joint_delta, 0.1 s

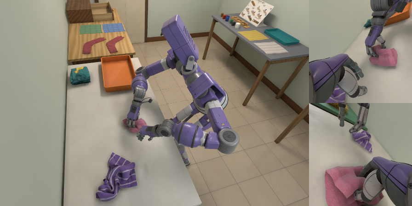R joints 88 22 -70 109 44 -71 29, 475 75 28, 0 1 -100, 65 76 1, 32, tips 15 23 124, 21 67 125, 4 73 125, -12 65 122. L joints 77 87 -51 127 86 -44 -1, 442 254 102, 5 -6 -100, -77 64 -8, 25, tips 14 -27 125, 21 -67 125, 4 -67 125, -13 -68 122. Torso joints 343. Base. Camera 619 855 1034, -23 -66 -71, -96 28 5

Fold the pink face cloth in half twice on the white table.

R508497502498512490494499t499500500i500500500m500500500r500499500 L500500500500500500500501t500500500i500500500m500500500r500499500 B500500500
